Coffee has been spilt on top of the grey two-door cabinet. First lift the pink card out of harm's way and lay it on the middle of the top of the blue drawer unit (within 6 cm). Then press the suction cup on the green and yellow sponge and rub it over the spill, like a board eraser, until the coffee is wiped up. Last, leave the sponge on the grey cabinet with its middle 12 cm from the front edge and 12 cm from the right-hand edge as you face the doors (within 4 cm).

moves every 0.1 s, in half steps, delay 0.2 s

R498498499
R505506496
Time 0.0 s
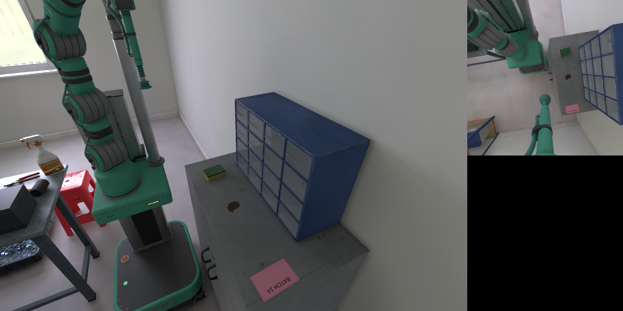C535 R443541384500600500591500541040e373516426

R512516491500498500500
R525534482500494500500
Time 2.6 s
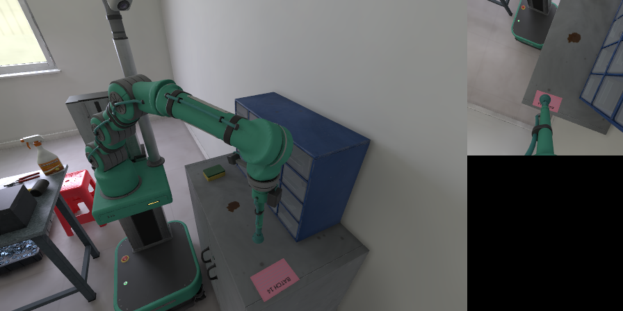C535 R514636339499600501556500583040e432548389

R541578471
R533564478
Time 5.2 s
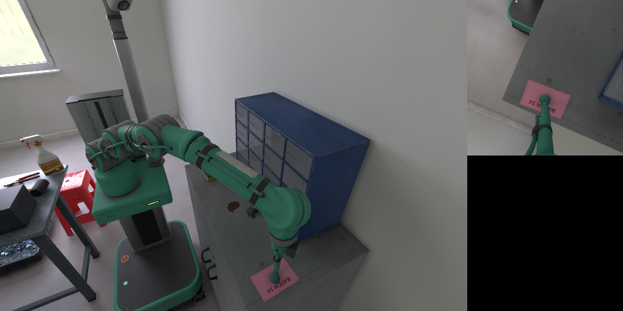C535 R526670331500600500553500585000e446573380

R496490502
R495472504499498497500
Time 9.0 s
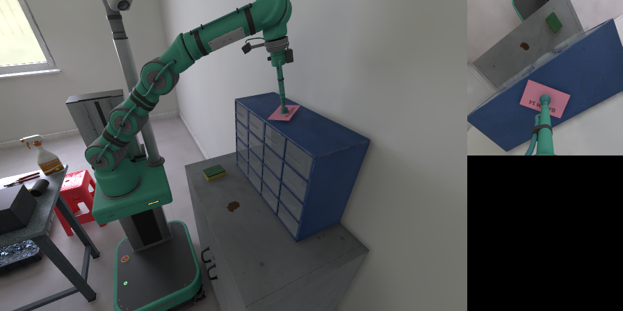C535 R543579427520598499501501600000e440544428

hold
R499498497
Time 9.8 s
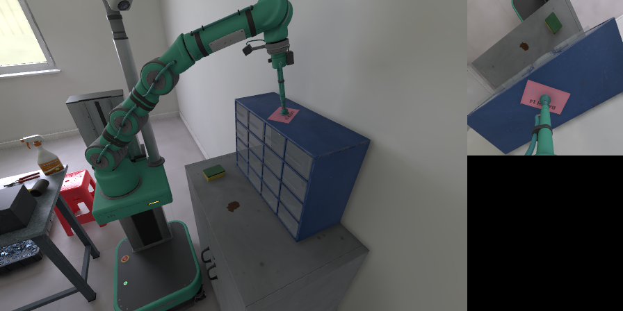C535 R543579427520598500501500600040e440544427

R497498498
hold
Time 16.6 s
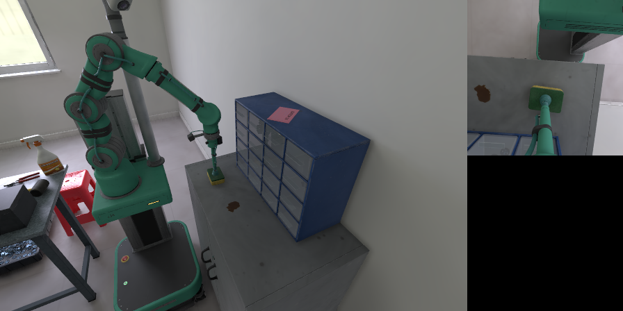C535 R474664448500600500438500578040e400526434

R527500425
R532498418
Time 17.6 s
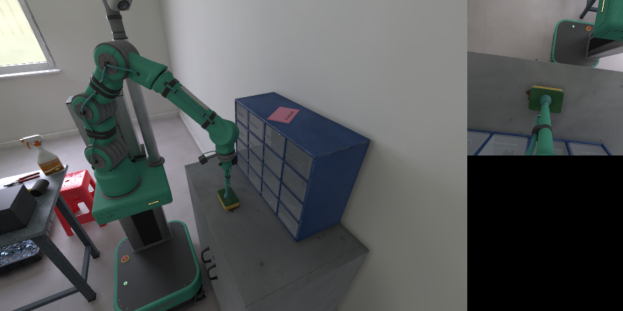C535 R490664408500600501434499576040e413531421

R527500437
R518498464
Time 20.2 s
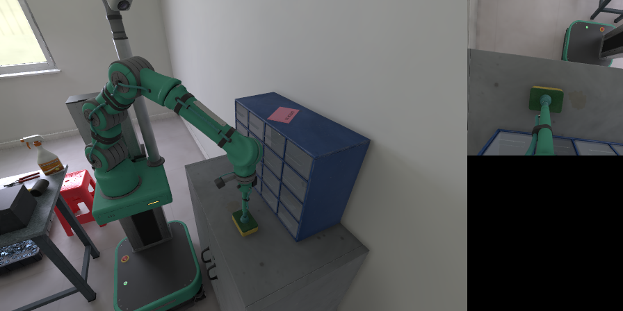C535 R506664379500600500435500576040e426540408

R521500447
R530498429
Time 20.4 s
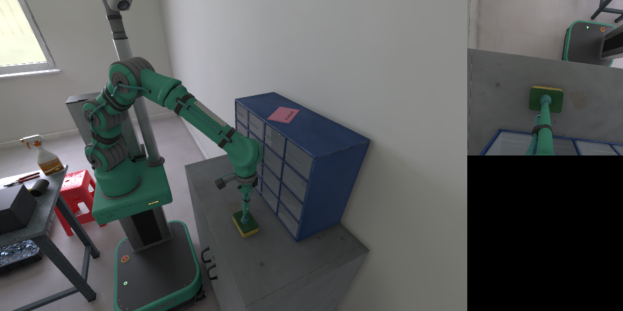C535 R506664378500600500434500576040e427540407

R535500420
R535500416
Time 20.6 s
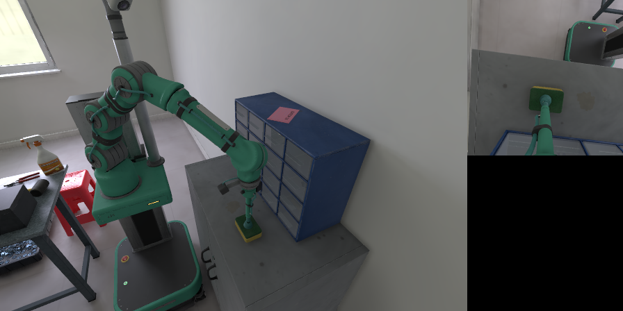C535 R509664371500600500434500576040e429543404

R535498416
R534498422
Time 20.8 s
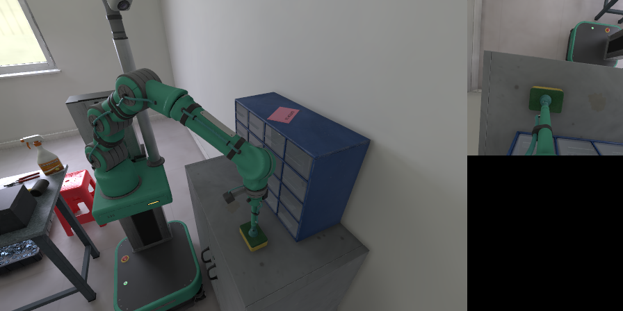C535 R513664363500600501434499576040e433547400

R525500440
R515500460
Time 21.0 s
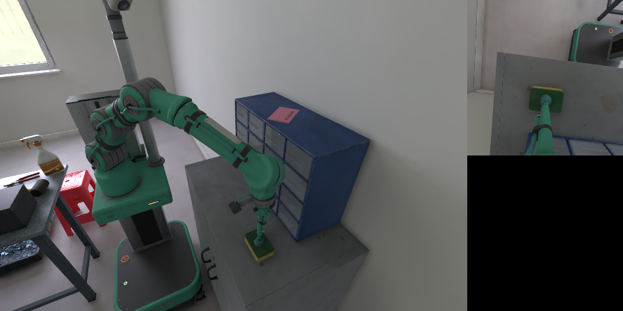C535 R517664354500600501435499576040e436552395

R507498481
hold
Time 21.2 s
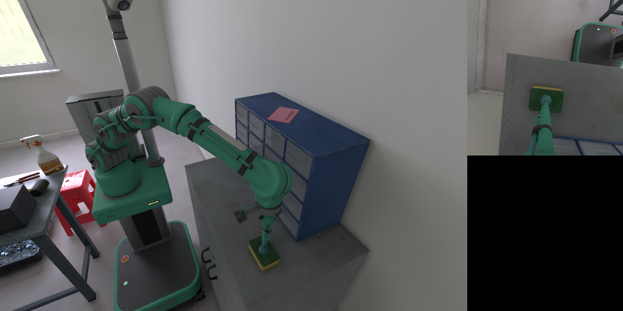C535 R520664348499600501435499576040e439557391

hold
R497498501
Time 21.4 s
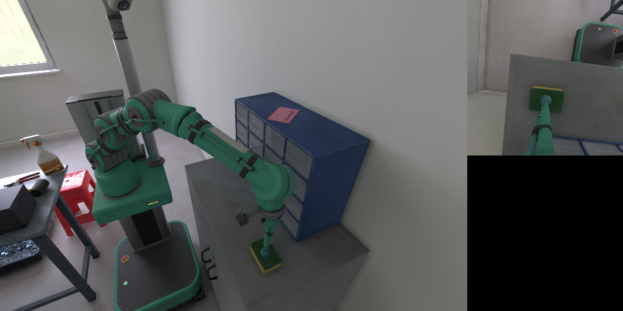C535 R521664346500600500435500576040e440558390

R498496499
R498486499
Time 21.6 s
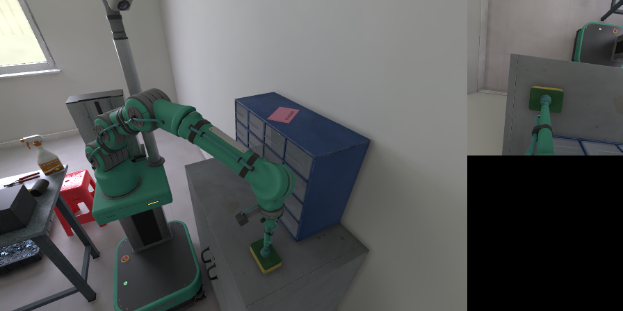C535 R521664346500600500435500576040e440558390

R497474501
R493456503
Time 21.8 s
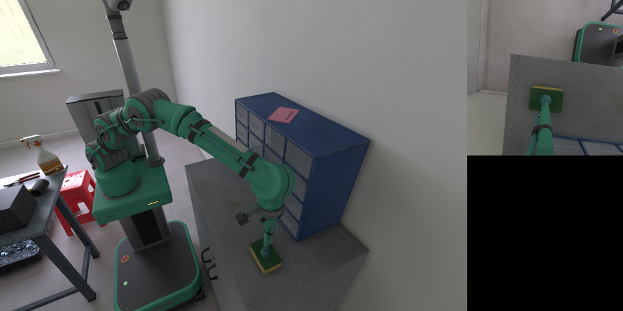C535 R521664346500600500435500576040e440558390

R486440508
R472428515
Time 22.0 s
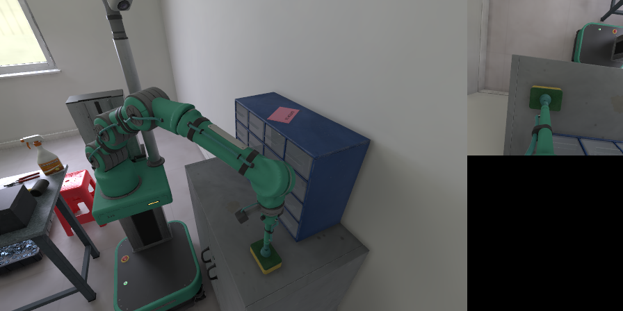C535 R520661346500600500435500576040e439557390

R458424523
R451426526
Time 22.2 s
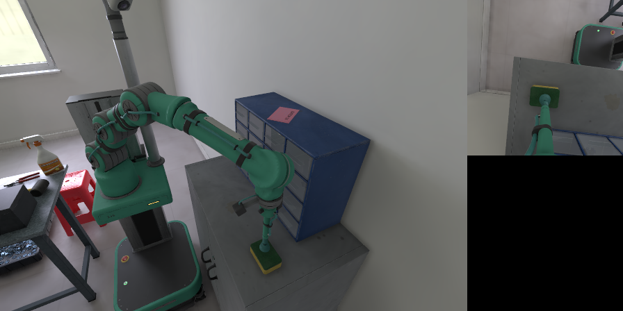C535 R519654347500600500435500576040e437554391

R454434526
R465450518
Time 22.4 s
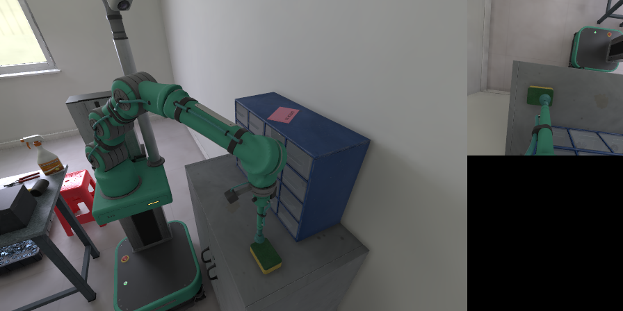C535 R514646350501600500435501576040e432548394

R477468511
R488486504
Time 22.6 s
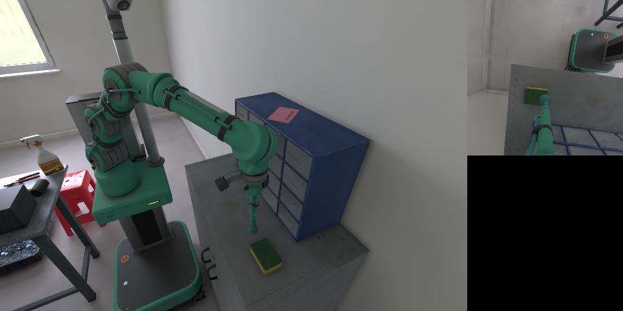C535 R509639352501600500435501576040e427542397

R494494501
hold
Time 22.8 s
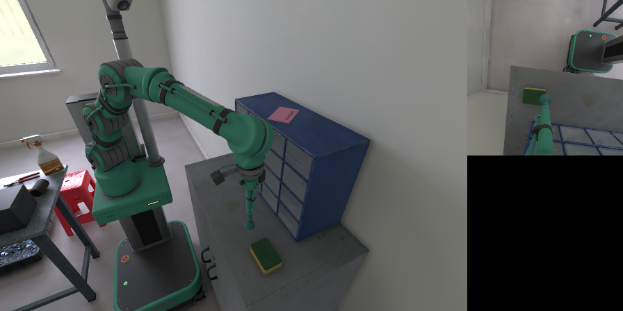C535 R508637353501600500434501576040e425540398

hold
hold
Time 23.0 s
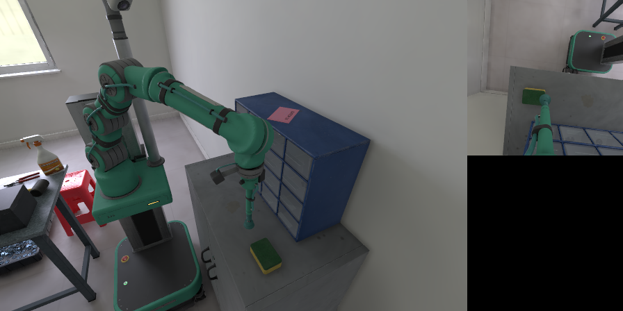C535 R508637353500600500435500576040e424539398

hold
R497498501
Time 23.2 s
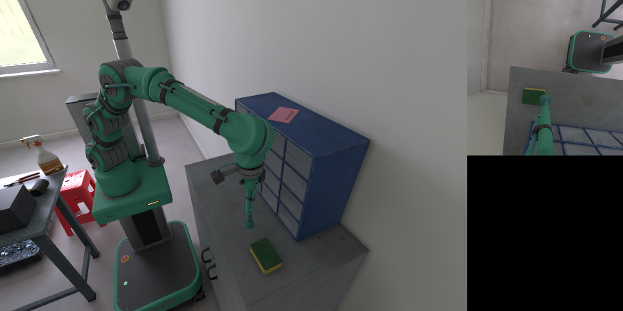C535 R508637353500600500435500576040e424539398

hold
hold
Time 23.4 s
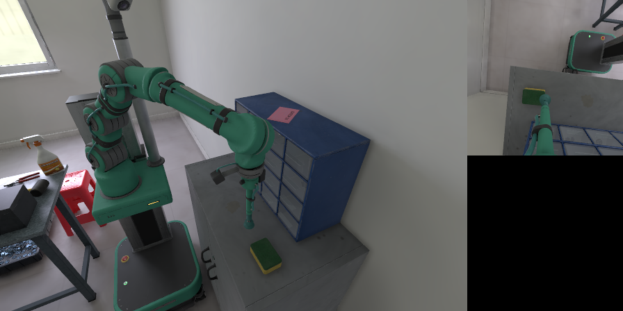C535 R508637353500600500435500576040e425539398

hold
hold
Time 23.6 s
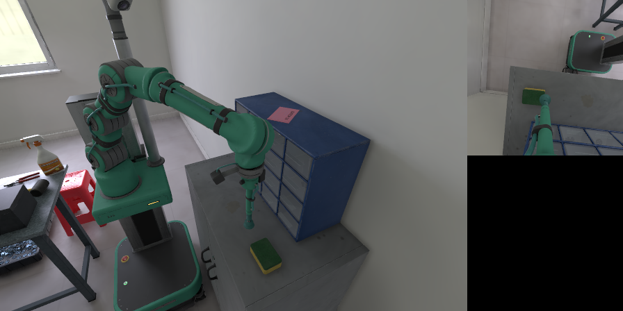C535 R507637353500600500435500576040e425539398

hold
hold
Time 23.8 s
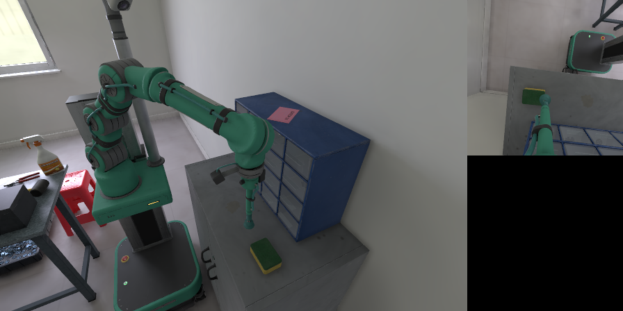C535 R507637353500600500435500576040e425539398

hold
hold
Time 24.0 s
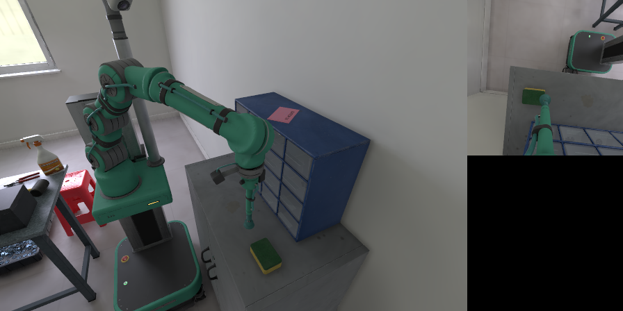C535 R507637353500600500435500576040e425539398

hold
hold
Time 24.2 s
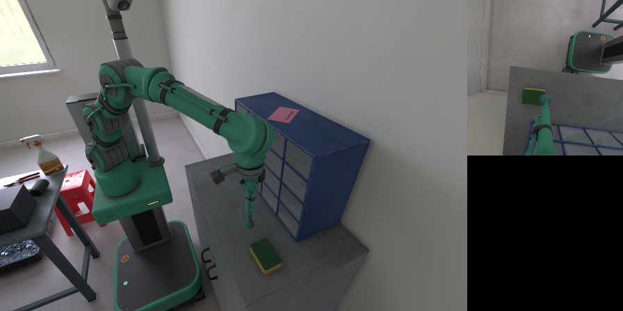C535 R507637353500600500435500576040e425539398

done
